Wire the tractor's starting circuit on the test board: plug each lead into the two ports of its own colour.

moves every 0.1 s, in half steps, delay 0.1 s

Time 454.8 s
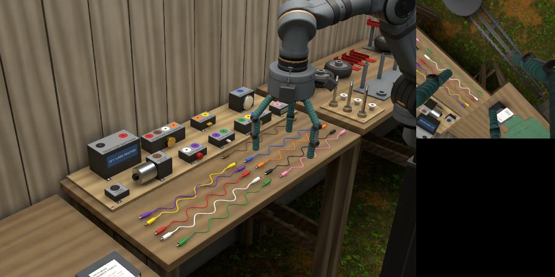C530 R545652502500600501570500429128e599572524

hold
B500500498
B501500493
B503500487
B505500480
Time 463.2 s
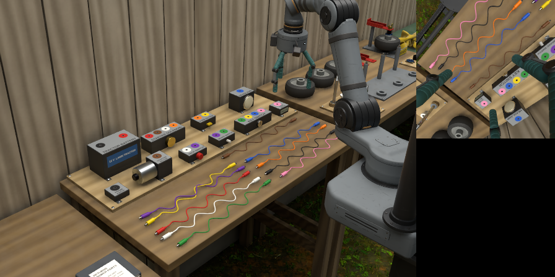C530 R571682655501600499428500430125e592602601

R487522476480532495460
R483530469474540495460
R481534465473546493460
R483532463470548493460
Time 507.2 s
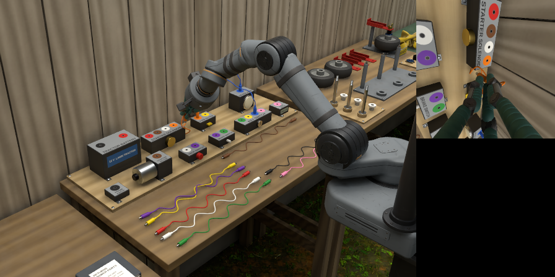C530 R480703642466572560407467487009e544619563

R465510527516502510500
R476516527
R482516521
R489508511
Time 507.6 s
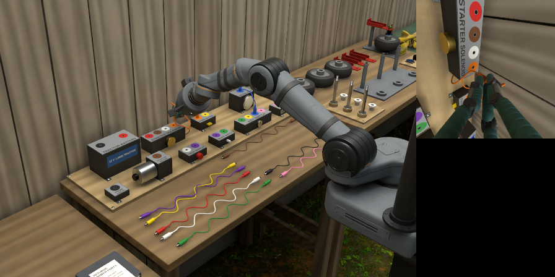C530 R473705647462564567409462485009e540633560

hold
hold
R510500510
R520502520
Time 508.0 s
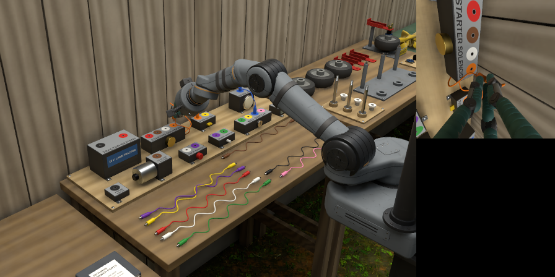C530 R472706648462564567409462485009e539634561

R527506524
R527510521
R519512515
R507510507
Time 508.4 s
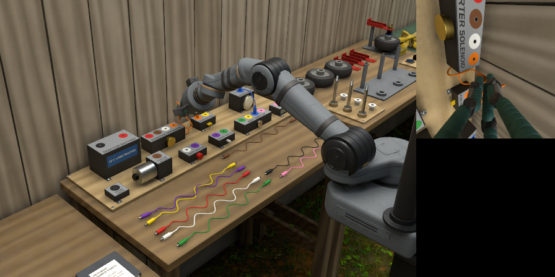C530 R478707653462564567409462485009e542634564

R491502494
R479492482
R471490475
R474492475
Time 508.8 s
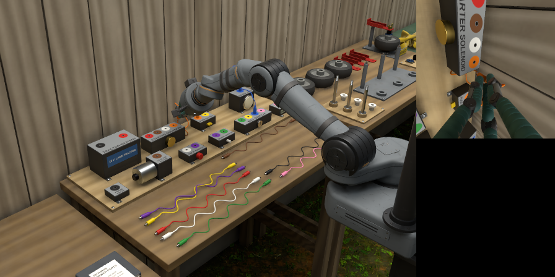C530 R475707651462564567409462485009e541635564

R481494482501500501500
R489496489
R494498494
hold
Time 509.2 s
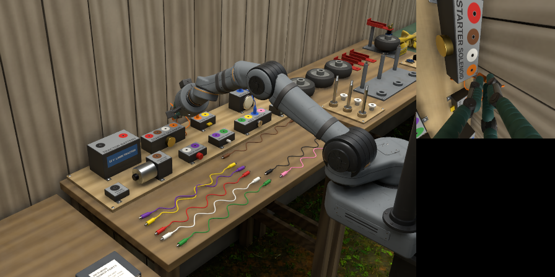C530 R471706647462563568409462485009e539636561

hold
hold
R501508501
R501516501499500499500
R501516501
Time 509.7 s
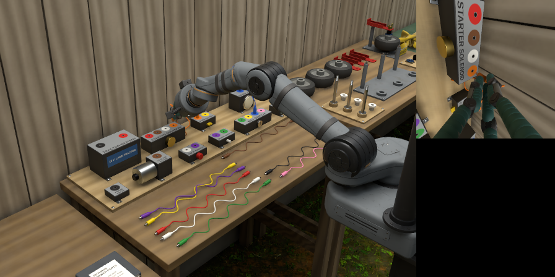C530 R471707647462563568409462485009e539636561

R500512500
R501510499
R500510500
R500510500
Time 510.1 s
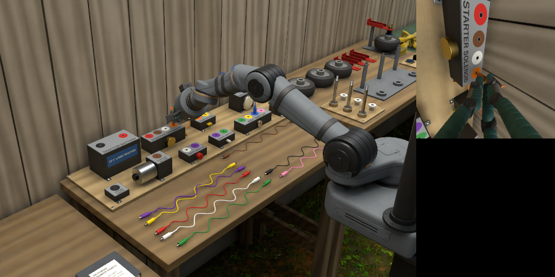C530 R472710647462564567409462485009e539638561

R500510500499500499500
R500514500
R500516500
hold
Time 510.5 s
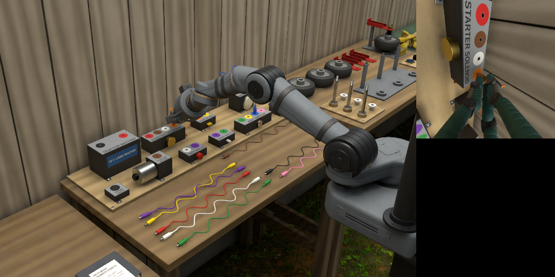C530 R471711647462564567409462485009e539639561

R500514500
hold
hold
R500520500496500499500
R500526500
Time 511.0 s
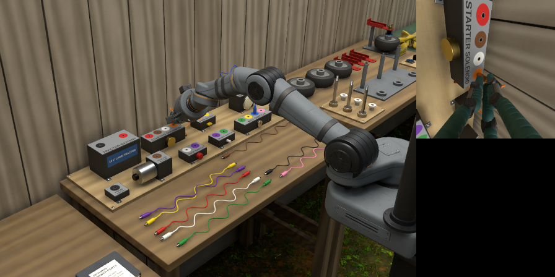C530 R471711647462563567409462485009e539640561

R501532499
R503532497
R503534497
R501532499
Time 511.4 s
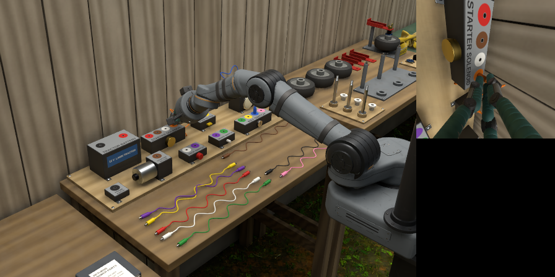C530 R471712647461562568409461484009e539642561

R501522499
R500512500
R500504500496500496500
R499498501
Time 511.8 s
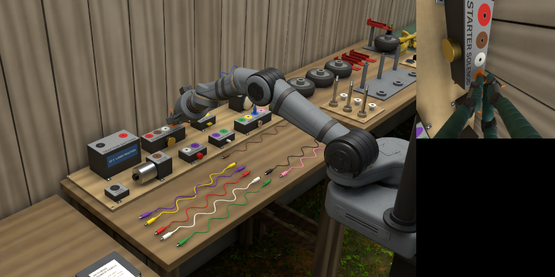C530 R471712647462564567409462485009e539641561

hold
hold
R500498500501500501512
hold
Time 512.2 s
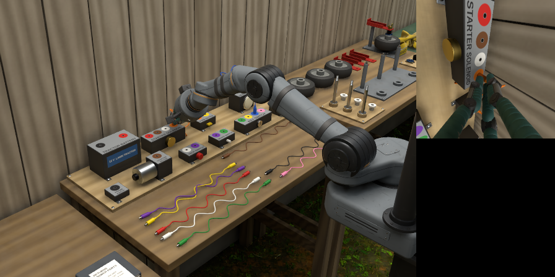C530 R471712647462565566409462485009e538639562

hold
hold
R501500499
R507492487
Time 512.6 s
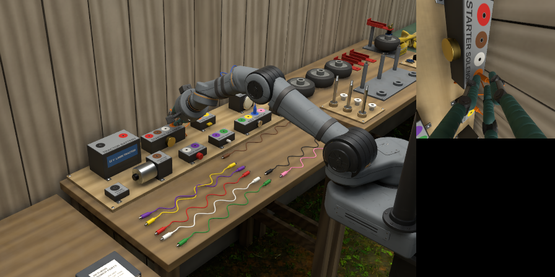C530 R471711648462564567409462485021e539639561

R514482474
R521474464499498496500
R526474459498494490500
R525480463498488476500
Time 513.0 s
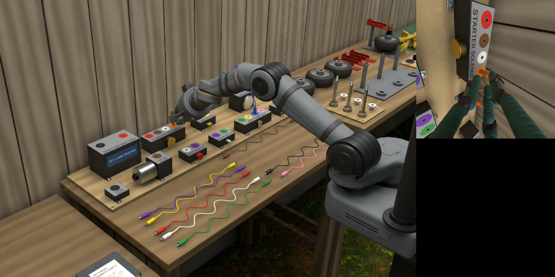C530 R475707641462565566408464483021e541635557

R525486466497480463500
R527494467494474455500
R532498464492470451500
R532500461492468448500
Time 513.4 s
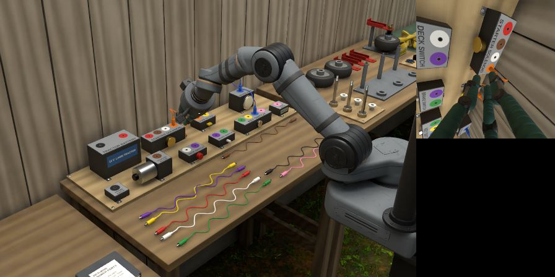C530 R480704634472575559406489469021e542621557

R534504460492468448500
R534510463492468448500
R534512463494468446500
R532514464494470446500
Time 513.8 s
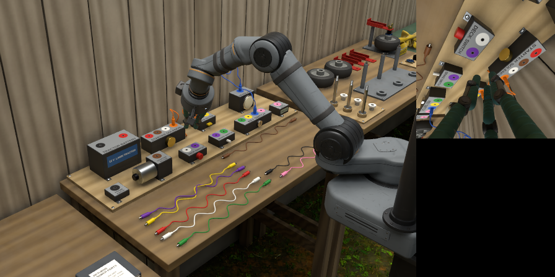C530 R488705626490585551418522447021e540615559

R532514464492470448500
R531514466494468449500
R531516466494468449500
R531516466494470449500
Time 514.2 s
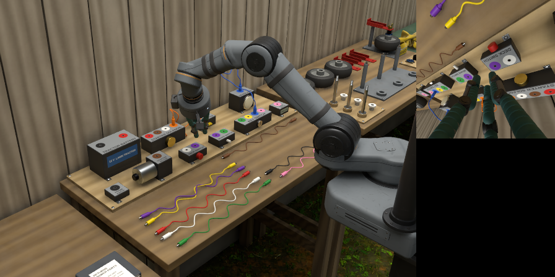C530 R495707618512587547447546429021e535618559

R531516466495470448500
R529516467495470448500
R529516467495470451500
R531518469495470451500
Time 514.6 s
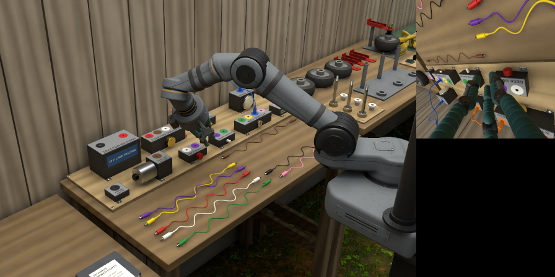C530 R501711611534580549485556419021e527625557

R531520469495470448500
R531522471495470448500
R529526478495470451500
R525528491495474459500
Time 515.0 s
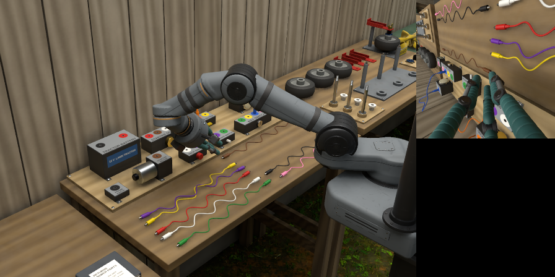C530 R508715604550566556525551418021e521634551

R517526503497480466500
R513524510498488479500
R510522510498494490500
R507512507
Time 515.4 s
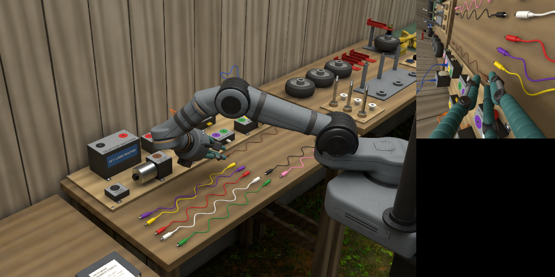C530 R511721605555556562546542422021e517643549

hold
hold
hold
R508506494500504500500
R520512488500508500500
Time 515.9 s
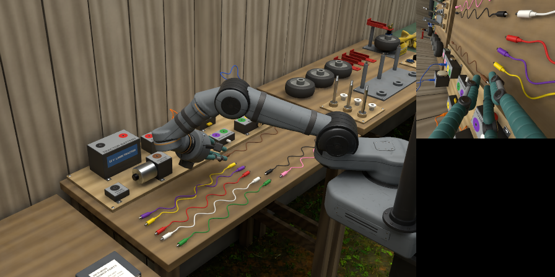C530 R512722605555556562547541422021e517644550

R525520486499512501500
R525526486499512501500
R520526491500508500500
R508522497
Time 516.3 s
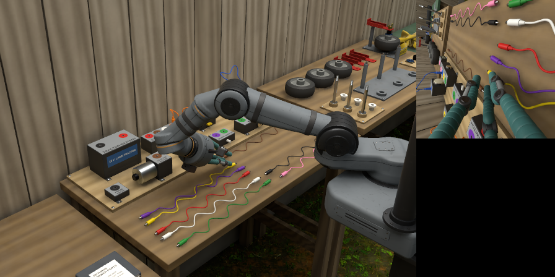C530 R517726602559556558540541418021e516645550

R503518500
R501512501
R499506501
hold
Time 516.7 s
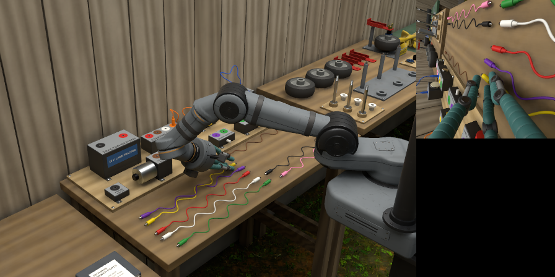C530 R518729602560556557539541418021e516648550

hold
R499508501
R499510501499500501490
R499510501499500501490
R499510501499500501490
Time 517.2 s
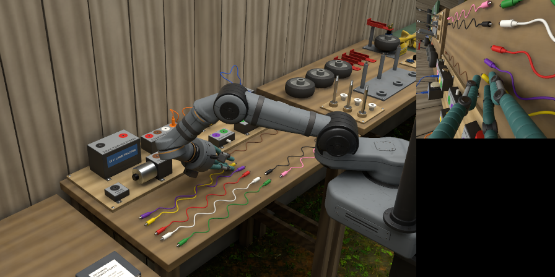C530 R518729602560556557539542418021e516648551

R496508504500498500483
hold
hold
hold
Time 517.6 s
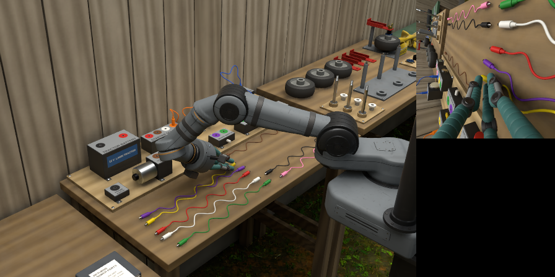C530 R518730602561555557540541418012e516649550

hold
R497504506499500501510
R496502504499500501509
R496500501
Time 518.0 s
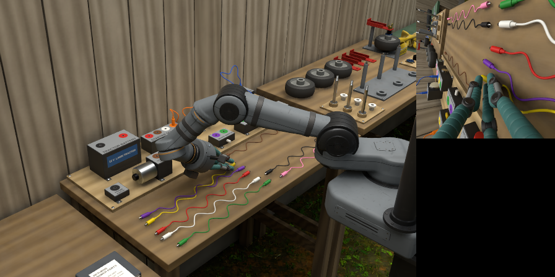C530 R518730602561556557539541418012e516649551

R496500499
R496504499
R496506499501498501490
R496508499501498501490
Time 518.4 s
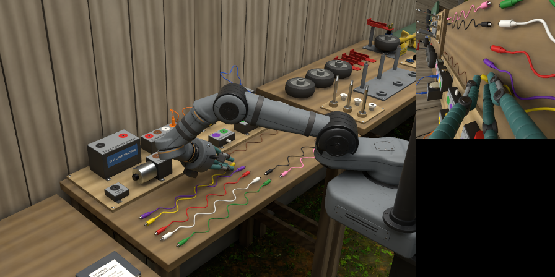C530 R518729602561556557539541418020e516649551

R496508499499500501482
hold
hold
hold
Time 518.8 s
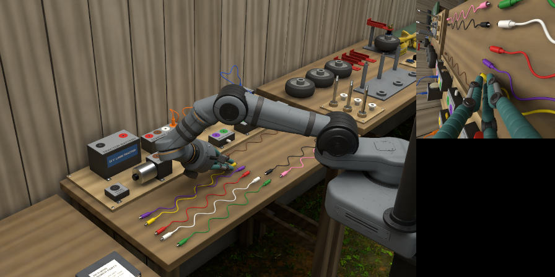C530 R518730602561556557539541418010e516649550

hold
hold
R494494500
R496482501
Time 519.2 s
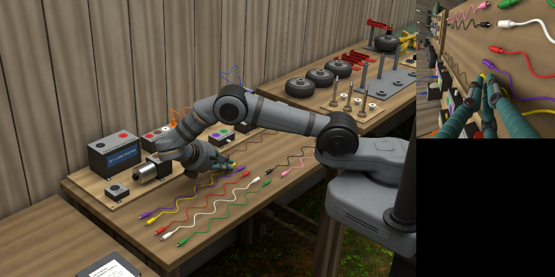C530 R518730602561556557539541418009e516649550

R499464501500504508500
R506448503499512518500
R526436505497520528500
R551430508496526538500
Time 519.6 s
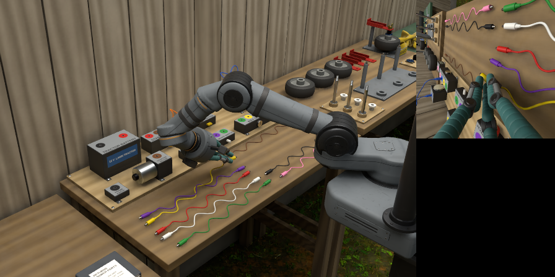C530 R518721602557562553530544416009e518640551

R572436509496528544500e599368513
R586446506498530545500
R593454502498532545500
R595458506496532544500
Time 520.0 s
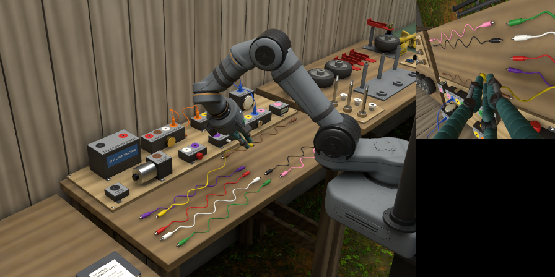C530 R535708604542581541496547412009e539612554

R595462523496532544500
R585466542495532545500
R556478566495530545500
R525490589498530545500
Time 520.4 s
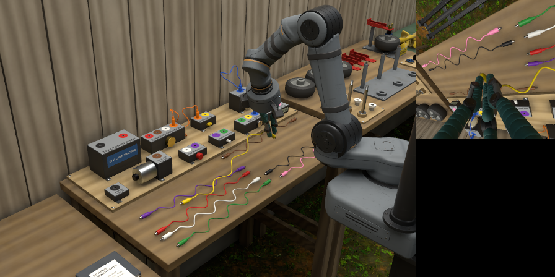C530 R554700610519593531460536416009e569596553

R500498598498530545500
R487502596498530548500
R483504595498528548500
R481506594498528548500
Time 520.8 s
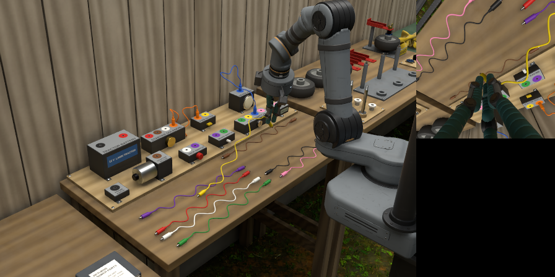C530 R554700630493596527432515428009e579595565

R481508588499528547500
R482508581499526544500
R484508574500524542500
R484510571499522541500
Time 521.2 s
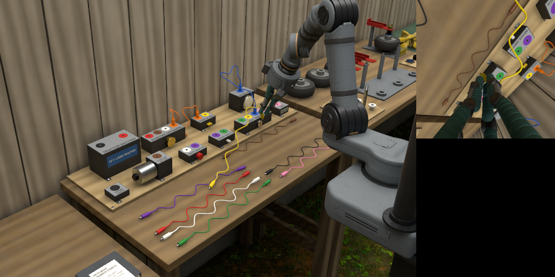C530 R550702649468590530417489445009e587597583

R484510568499518533500
R477510564502512521500
R471512550502504510500
R468514539
